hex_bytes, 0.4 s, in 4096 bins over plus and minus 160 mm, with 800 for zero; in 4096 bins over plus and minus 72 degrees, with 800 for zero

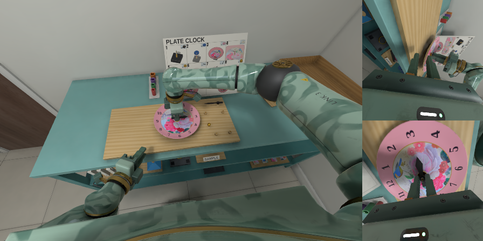R -21 511 371, 1 100 -1, 13 -1 -99, 15. L -147 503 193, 25 44 86, 14 -90 42, 20. Base. Head -8 56. Camera 582, 0 83 56, 100 0 0

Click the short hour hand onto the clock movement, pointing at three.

8028007B3800800800F08800800800800800800D12800800800800800
